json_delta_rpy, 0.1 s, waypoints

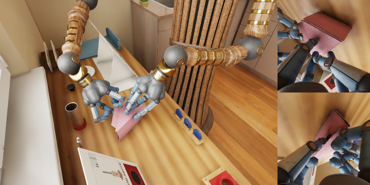R 681 -190 62, -7 55 -83, -11 82 56, 16, tips 0 -1 179, 35 0 132, 0 35 132, -34 0 132. L 644 -113 86, 40 -44 -80, -79 28 -55, 0, tips 0 -27 161, 31 -5 189, -1 -35 190, -32 -3 190. Base. Camera 1064 134 646, -64 -34 -69, -44 90 -4

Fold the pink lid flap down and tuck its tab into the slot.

{"right": {"position": {"x": 0.3, "y": 0.0, "z": 3.0}, "grip": 0.07, "thumb": {"thumb_x": 0.0, "thumb_y": 2.8, "thumb_z": -1.6}, "index": {"index_x": 0.1, "index_y": 0.0, "index_z": -0.1}, "middle": {"middle_x": 0.0, "middle_y": 0.3, "middle_z": -0.2}, "ring": {"ring_x": -0.3, "ring_y": -0.3, "ring_z": 0.1}}, "left": {"position": {"x": -0.3, "y": -0.8, "z": -4.7}, "rotation": {"roll": 1.0, "pitch": 0.2, "yaw": 0.3}, "thumb": {"thumb_x": 0.0, "thumb_y": -1.4, "thumb_z": -1.5}, "index": {"index_x": 1.2, "index_y": 8.0, "index_z": 0.3}, "middle": {"middle_x": 0.0, "middle_y": 1.1, "middle_z": 0.2}, "ring": {"ring_x": 0.4, "ring_y": 0.0, "ring_z": -0.1}}}
